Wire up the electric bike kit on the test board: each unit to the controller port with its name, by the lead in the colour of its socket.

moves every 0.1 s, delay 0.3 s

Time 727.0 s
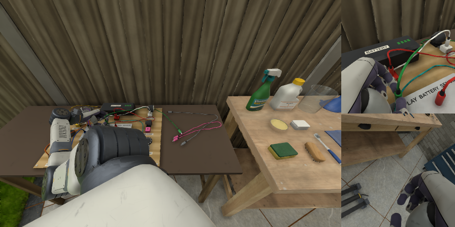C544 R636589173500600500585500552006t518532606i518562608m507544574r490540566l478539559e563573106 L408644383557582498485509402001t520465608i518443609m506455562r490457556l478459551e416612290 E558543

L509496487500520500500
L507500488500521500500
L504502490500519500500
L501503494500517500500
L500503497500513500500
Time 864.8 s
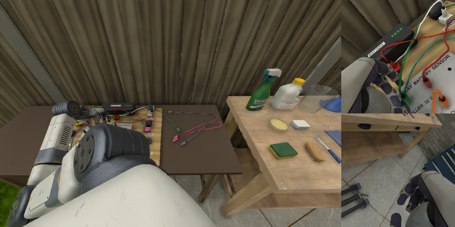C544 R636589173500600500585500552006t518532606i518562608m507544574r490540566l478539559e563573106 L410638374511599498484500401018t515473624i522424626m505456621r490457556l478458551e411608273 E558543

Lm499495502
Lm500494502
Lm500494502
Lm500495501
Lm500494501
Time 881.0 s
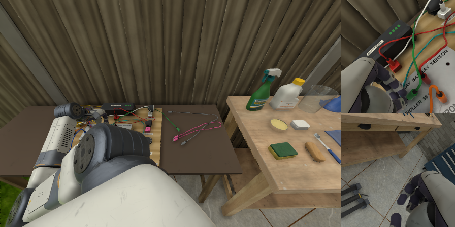C544 R636589173500600500585500552006t518532606i518562608m507544574r490540566l478539559e563573106 L410639373506600499483500401000t516459624i521444626m505447623r490457556l478458551e412608271 E558543

hold
hold
hold
hold
hold
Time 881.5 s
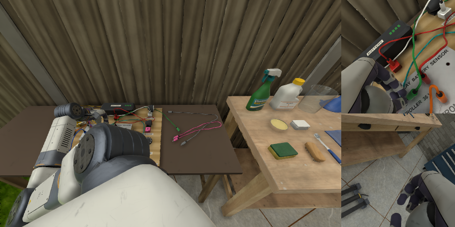C544 R636589173500600500585500552006t518532606i518562608m507544574r490540566l478539559e563573106 L410639373506600499483500401000t516459624i521444626m505447623r490457556l478458551e412608271 E558543

hold
hold
hold
hold
hold
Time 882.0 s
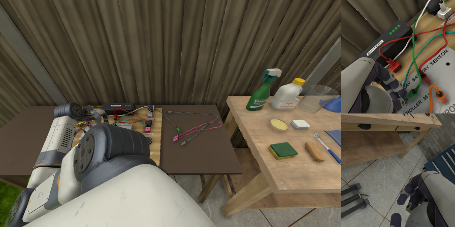C544 R636589173500600500585500552006t518532606i518562608m507544574r490540566l478539559e563573106 L410639373506600499483500401000t516459624i521444626m505447623r490457556l478458551e412608271 E558543

hold
hold
hold
hold
hold
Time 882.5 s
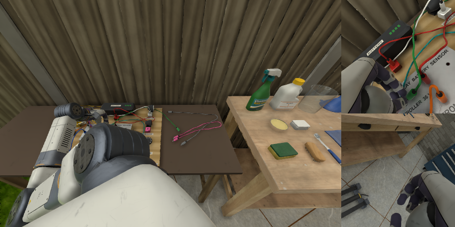C544 R636589173500600500585500552006t518532606i518562608m507544574r490540566l478539559e563573106 L410639373506600499483500401000t516459624i521444626m505447623r490457556l478458551e412608271 E558543

hold
hold
hold
hold
hold
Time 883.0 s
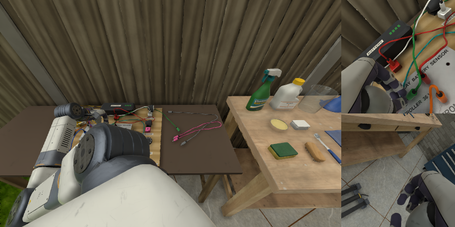C544 R636589173500600500585500552006t518532606i518562608m507544574r490540566l478539559e563573106 L410639373506600499483500401000t516459624i521444626m505447623r490457556l478458551e412608271 E558543

hold
hold
hold
hold
hold
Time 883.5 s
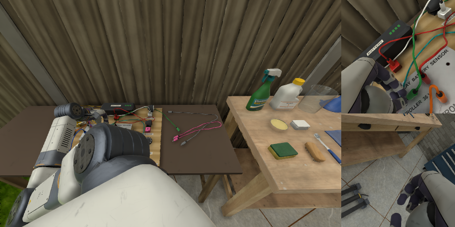C544 R636589173500600500585500552006t518532606i518562608m507544574r490540566l478539559e563573106 L410639373506600499483500401000t516459624i521444626m505447623r490457556l478458551e412608271 E558543

hold
hold
hold
hold
hold
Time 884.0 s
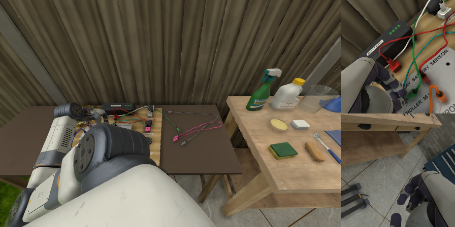C544 R636589173500600500585500552006t518532606i518562608m507544574r490540566l478539559e563573106 L410639373506600499483500401000t516459624i521444626m505447623r490457556l478458551e412608271 E558543

hold
hold
hold
hold
hold
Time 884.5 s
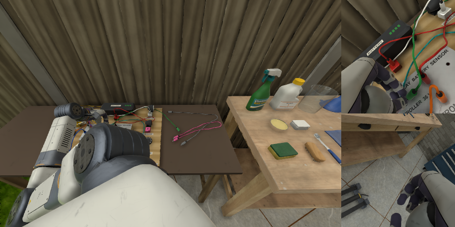C544 R636589173500600500585500552006t518532606i518562608m507544574r490540566l478539559e563573106 L410639373506600499483500401000t516459624i521444626m505447623r490457556l478458551e412608271 E558543

hold
hold
hold
hold
hold
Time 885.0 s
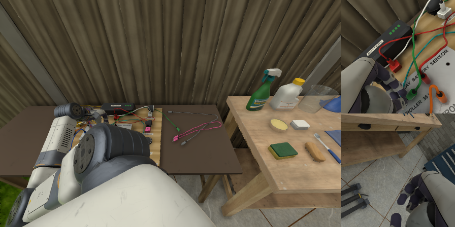C544 R636589173500600500585500552006t518532606i518562608m507544574r490540566l478539559e563573106 L410639373506600499483500401000t516459624i521444626m505447623r490457556l478458551e412608271 E558543

hold
hold
L501489500500502502500
L502478500501504504500
L499468502502506506500e496496508
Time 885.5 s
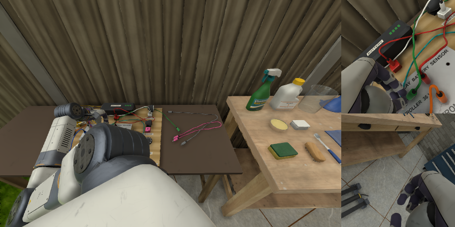C544 R636589173500600500585500552006t518532606i518562608m507544574r490540566l478539559e563573106 L410639373506600499483500401000t516459624i521444626m505447623r490457556l478458551e412608271 E558543

L495466502502507507500e497497512
L493472504502508508500e496496511
L494482503501507507500e497497509
L496491502501505505500e500501506
L499497501
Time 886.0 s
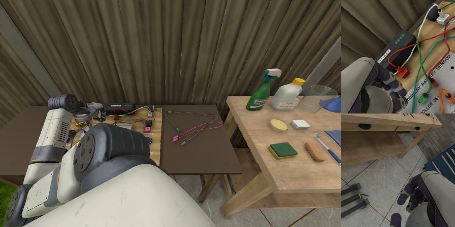C544 R636589173500600500585500552006t518532606i518562608m507544574r490540566l478539559e563573106 L409627374497600501475500403000t516459624i521444626m505447623r490457556l478458551e410607274 E558543

hold
hold
hold
hold
hold
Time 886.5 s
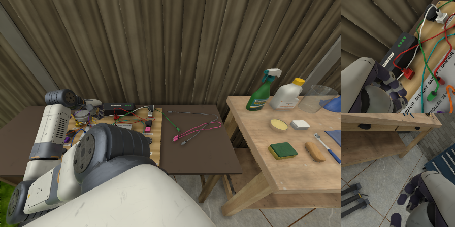C544 R636589173500600500585500552006t518532606i518562608m507544574r490540566l478539559e563573106 L407624374491600503469500405000t516459624i521444626m505447623r490457556l478458551e410606276 E558543

hold
hold
hold
hold
Lt500501500i500498500
